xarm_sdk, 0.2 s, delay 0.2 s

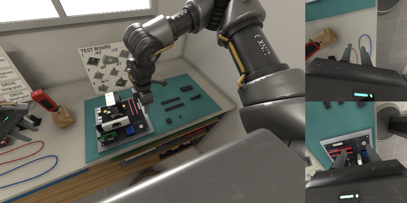R 432 -100 156, 0 0 -100, -100 -2 0, 60. L 429 332 188, 0 -1 -100, -93 37 0, 27. Base. Head -20 51. Camera 122 -26 571, 59 -22 -77, -35 -94 0
right.set_servo_cartesian([432.1, -100.4, 155.5, 179.9, 0.2, -89.1])
right.set_gripper_position(463)
left.set_servo_cartesian([429.3, 331.6, 187.9, 180.0, -0.4, -111.8])
left.set_gripper_position(211)
base.move(0.0, 0.0, 0.0)
head.move(-20.4, 50.6)

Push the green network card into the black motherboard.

right.set_servo_cartesian([451.5, -185.6, 168.8, 180.1, -0.4, -89.1])
left.set_servo_cartesian([429.2, 331.2, 187.9, 179.9, -0.3, -111.8])
head.move(-20.3, 50.6)
